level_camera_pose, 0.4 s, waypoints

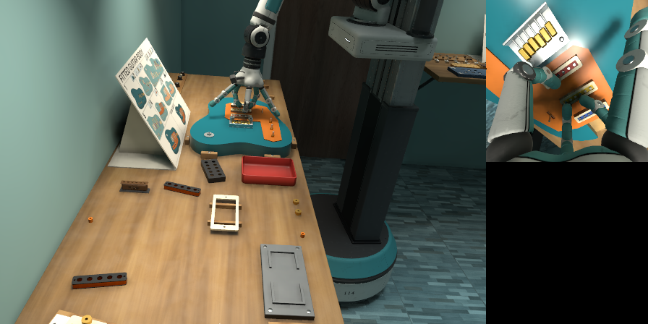R 44 539 1336, -9 99 -10, -2 10 99, 42, tips 0 -29 133, 113 -36 129, 17 24 132, -17 24 133, -111 -36 130. Base. Camera 600, 4 49 87, 100 -7 0
R511635584491599490498510599042t500500500i500500500m500500500r500500500l500500500 B500500500

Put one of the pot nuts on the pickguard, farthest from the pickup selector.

R511627584491599490498510599043i499500500l498499498
